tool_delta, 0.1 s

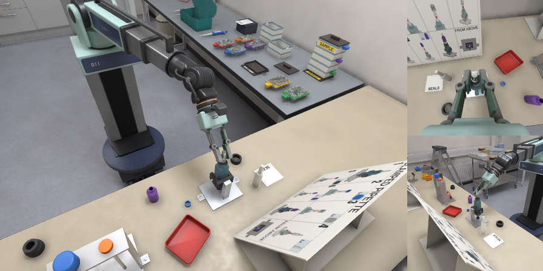R 69 497 399, 32 65 -69, -91 0 -42, 18. Base. Camera 681, 2 72 69, 100 -3 0

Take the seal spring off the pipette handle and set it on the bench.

R507500494500500500482 B500500500
